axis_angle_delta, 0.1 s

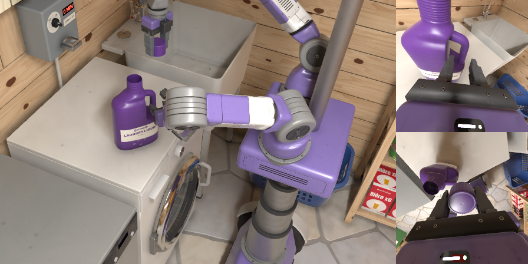R 522 -7 359, 0 0 -100, -30 -95 0, 57. L 470 81 188, 69 -61 -39, -66 -75 1, 37. Camera -48 1140 1206, 24 -68 -69, -92 -39 7

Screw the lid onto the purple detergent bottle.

right position: -0.1 4.6 -0.1; rotation: 0.38 -0.85 -0.37 0.1; gripper: 4.8
left position: 0.0 0.0 -0.3; rotation: -0.12 -0.28 0.95 1.1
